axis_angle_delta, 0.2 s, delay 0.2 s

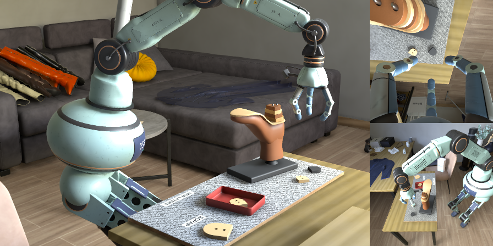R 592 -105 196, -2 0 -100, 86 50 -2, 64, tips 0 -40 147, 34 20 147, -35 20 147. Base. Camera 446 -1724 636, -14 95 -28, 99 14 -1

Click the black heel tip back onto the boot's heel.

position: 2.4 -0.2 -9.4; rotation: -0.01 -0.04 -1.00 11.7; gripper: 6.4; thumb: 0.0 -0.1 0.0; index: 0.0 0.0 0.0; middle: 0.0 0.0 0.0
